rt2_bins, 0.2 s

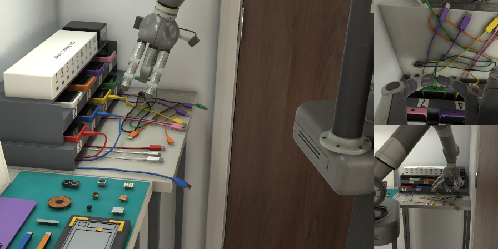R 507 455 923, 10 26 -96, -96 27 -2, 4, tips 0 -16 159, 30 125 157, 0 12 160, -30 126 155. Base. Camera -944 607 1415, 90 -17 -39, -17 -99 4

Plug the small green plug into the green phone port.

0 131 135 122 128 128 131 255 128 128 128 128 128 128 128 128 128 128 128 128 128 128 128
